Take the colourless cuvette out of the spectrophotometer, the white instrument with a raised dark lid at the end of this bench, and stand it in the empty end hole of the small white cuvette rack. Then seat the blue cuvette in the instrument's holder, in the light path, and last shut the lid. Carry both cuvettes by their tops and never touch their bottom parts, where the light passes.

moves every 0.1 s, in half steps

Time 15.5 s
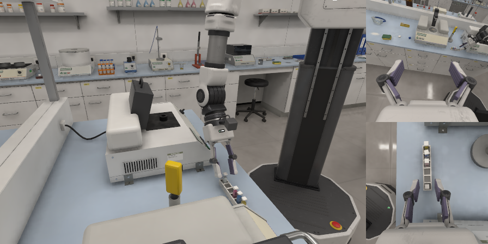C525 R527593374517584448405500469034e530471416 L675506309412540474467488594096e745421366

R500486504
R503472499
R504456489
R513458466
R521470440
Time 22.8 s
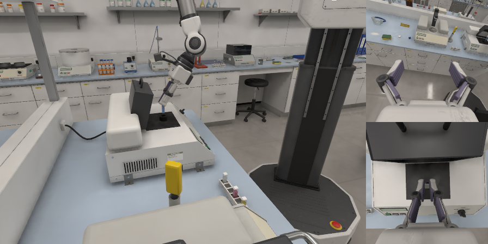C525 R480562433447584485472500596010e499442467 L674506309412540474467488594096e745422366

R502504501
hold
hold
hold
R501500503
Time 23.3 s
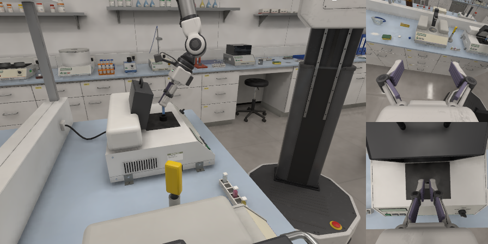C525 R480562433447584485473500596010e499443466 L674506309412540474467488594096e745422366

R501502503
R501506503
R501508503
R501508503
R501508503
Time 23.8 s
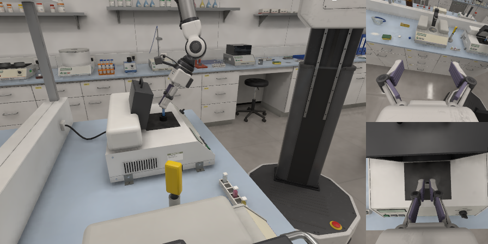C525 R480565433447584485473500596010e500444464 L674506309412540474467488594096e745422366

R501508503
R501508503
R501508503
R502508501
R502510501
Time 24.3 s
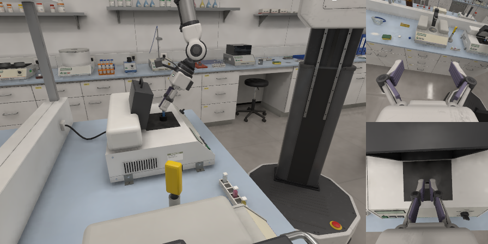C525 R480567433447584485473500596010e500446461 L674506309412540474467488594096e745421366

R501510503
R501510503
R501508503
hold
R501498503
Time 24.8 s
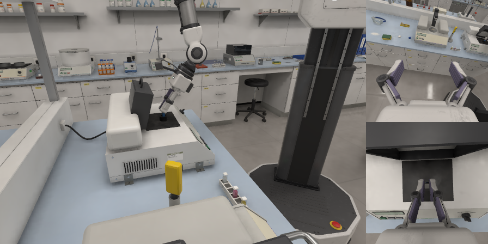C525 R480569433447583485473500596010e501447459 L675506309412540474467488594096e745421366

hold
hold
hold
hold
hold
R501498503500500500524
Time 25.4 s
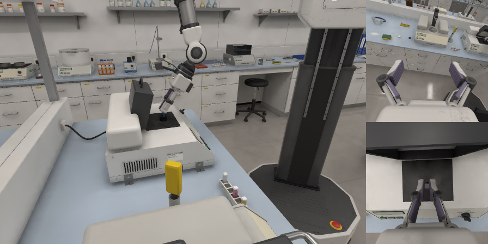C525 R480569433447584485473500596011e501447460 L674506309412540474467488594096e745422366

hold
hold
R500498500
R502494501
R504486501
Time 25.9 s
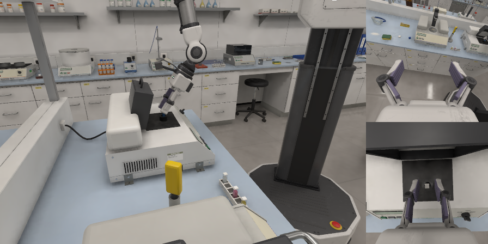C525 R480568433447584485473500596034e501447460 L674506309412540474467488594096e745422366

R505476504502498501500
R507466505507492505500
R507458503513484509497
R507454503521474512500
R505450504529466513500
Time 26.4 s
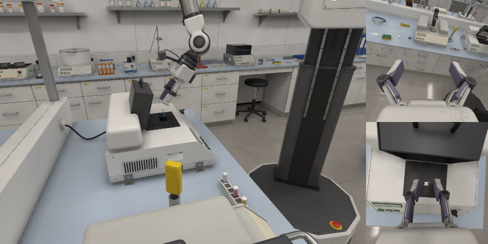C525 R482559434444582487460488591031e500441466 L674506309412540474467488594096e745422366

R500444504535458516500
R499440504538454517500
R495438502540452518500
R491438501541452516497
R487438499543452517500
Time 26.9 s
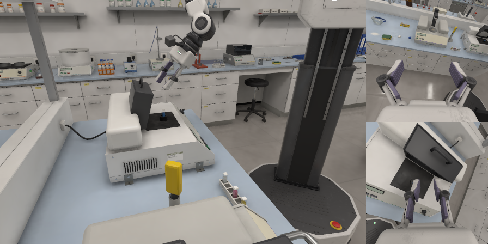C525 R481544434438578490433454558029e499435477 L674506309412540474467488594096e745422366

R484442498542452518500
R474446494540452518500
R464458493538450517500
R456480492537450516500
R454500491531452514500
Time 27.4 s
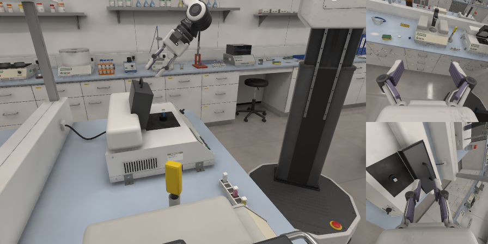C525 R472535432432572488427432507028e499434487 L674506309412540474467488594096e745422366

R461514491525458512500
R469518492519464507497
R477518493513474505497
R482516497507484503500
R486514497
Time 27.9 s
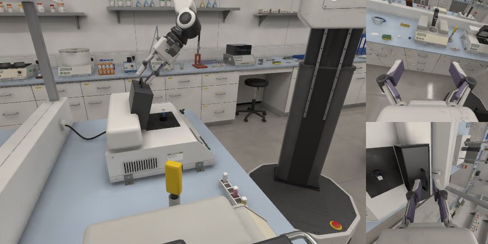C525 R465539430432571481432429481025e498437487 L674506309412540474467488594096e745422366

R490512498500498500475
hold
R499500502
hold
hold
R501498503
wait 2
R514500508499500504500
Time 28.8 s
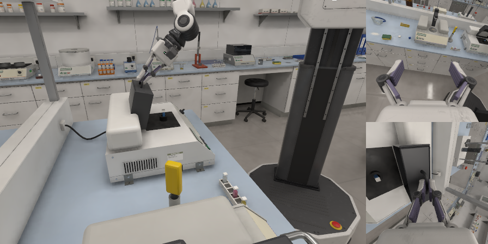C525 R464541429432571481432429481006e498437485 L674506309412540474467488594096e745422366

R530502511498500506500
R549508517497500507500
R563514520499500508500
R576528525498500512500
R582540525497502514500
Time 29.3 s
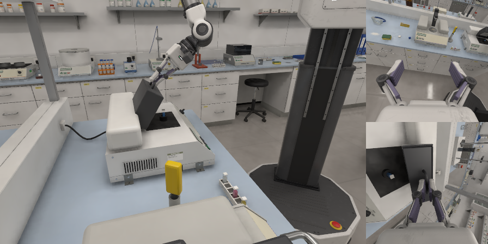C525 R476544433426564478439423483006e498440477 L674506309412540474467488594096e745421366

R580554526499502515500
R572564524497500514500
R564576523497500514500
R555582519497500514500
R539570515498500510500
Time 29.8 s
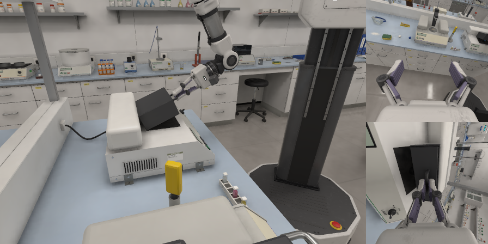C525 R494560437418552476450414486006e510460438 L675506309412540474467488593096e745421366

R524554509500500506500
R514536508499500504500
R508524507
R504514506499500502500
R502510505
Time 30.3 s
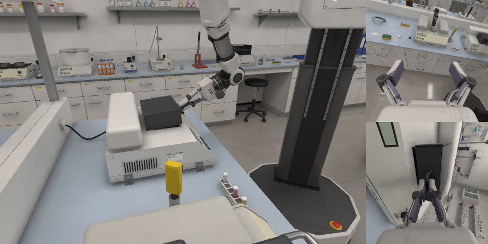C525 R498569438415547475454412487006e519473428 L675506309412540474467488593096e745421366

R500506504
R500504504
hold
R500502504
R500502504500502500500
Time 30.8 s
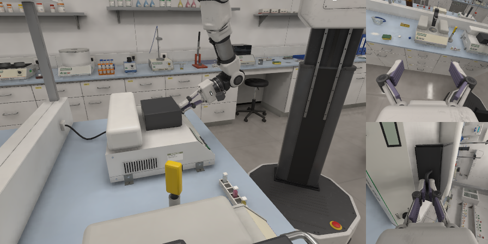C525 R498570439415547475455412487006e520475427 L675506309412540474467488594096e745421366

R500502504
R499502504
R499502504
R499502504
R499502504
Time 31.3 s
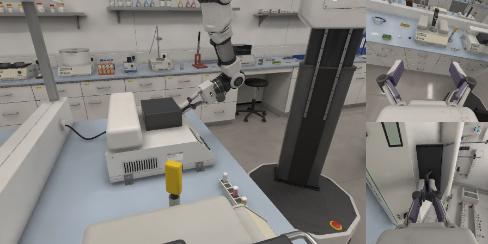C525 R498571439415546476455411488006e521476426 L675506309412540474467488594096e745421366

hold
hold
R499500504500500500514
R499498504500500500518
hold
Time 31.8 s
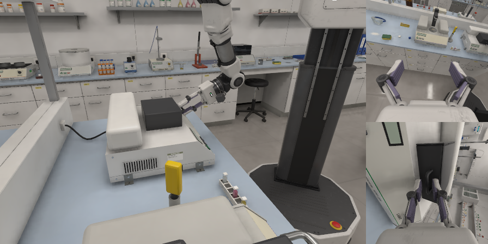C525 R498571439415546476455411488024e521476427 L674506309412540474467488594096e745422366

hold
hold
R502498501
R507496503
R515490506500500500503
R526480510
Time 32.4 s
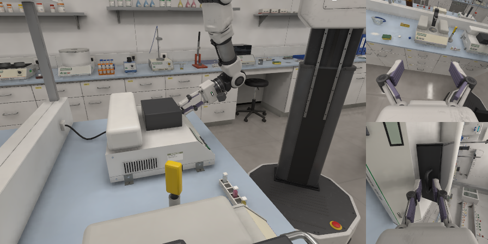C525 R499570439415547476455412488024e521476426 L674506309412540474467488594096e745422366

R536468512500500500515
R542450514
R542438514500500500510
R536436512
R526446510500500500503
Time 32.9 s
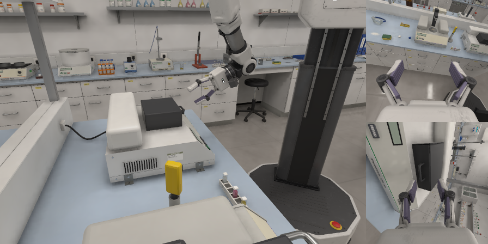C525 R509558442415547476455412487047e523469423 L675506309412540474467488594096e745422366

R516460508
R510474506
hold
hold
hold
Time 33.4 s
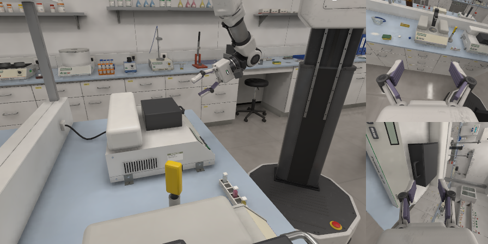C525 R512552443415547476455412487050e523466422 L675506309412540474467488594096e745422366

hold
hold
hold
R499500502
hold
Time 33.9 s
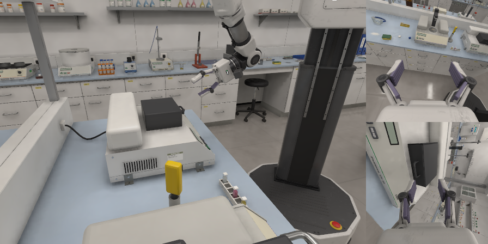C525 R512552443415547476455412487050e523466422 L675506309412540474467488594096e745422366

hold
hold
hold
hold
hold
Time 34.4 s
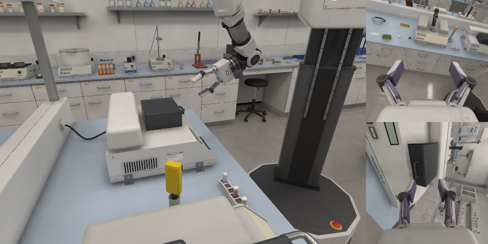C525 R512552443415547476455412487050e523466422 L675506309412540474467488594096e745422366

done
